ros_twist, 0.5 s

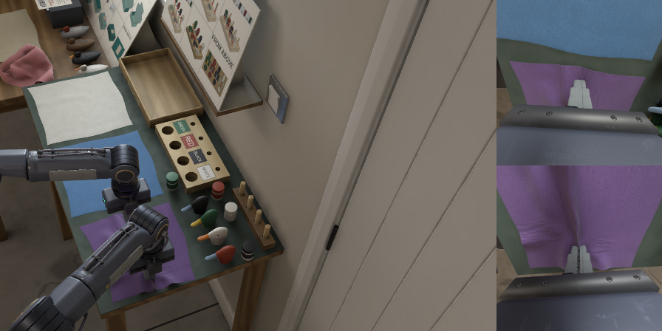R 587 -66 13, 0 1 -100, 100 -9 0, 2. L 608 109 21, 0 0 -100, 100 -9 0, 0. Base. Camera 279 -762 1362, 40 50 -76, 85 -51 11

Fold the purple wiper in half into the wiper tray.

right_twist: {linear: {x: 0.000, y: 0.000, z: 0.000}, angular: {x: 0.00, y: 0.00, z: 0.00}}
right_gripper: {position: 0.001}
left_twist: {linear: {x: 0.004, y: -0.007, z: -0.011}, angular: {x: 0.00, y: 0.00, z: 0.01}}
left_gripper: {position: 0.054}
cmd_vel: {linear: {x: 0.000, y: 0.000}, angular: {z: 0.000}}
